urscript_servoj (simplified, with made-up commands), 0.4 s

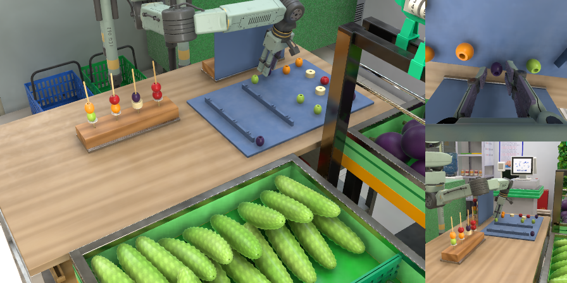R joints 0 107 -90 104 -57 91 76, 460 359 42, -26 -13 -96, 45 -90 1, 37. Torso joints 589. Base. Camera 1928 -240 934, -76 21 -61, 27 96 -1
servoj([0.0036, 1.8623, -1.5685, 1.8088, -1.0018, 1.5815, 1.3268])
rq_move(177)
set_torso([0.589])
set_base([0.000, 0.000, 0.0000])

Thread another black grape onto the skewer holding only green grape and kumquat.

servoj([0.0025, 1.8537, -1.5804, 1.8125, -1.0120, 1.5709, 1.3264])
rq_move(213)
set_base([0.000, 0.000, -0.0001])
